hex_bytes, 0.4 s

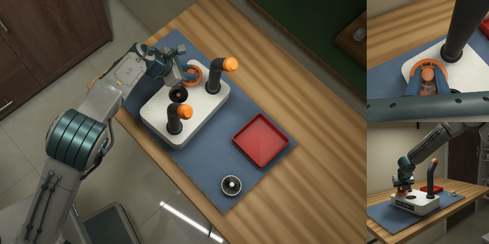R 22 1036 548, 63 75 23, 34 0 -94, 22. Camera 1146, 0 94 35, 100 0 0

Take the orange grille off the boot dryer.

7DF7BF89A800800800FFE
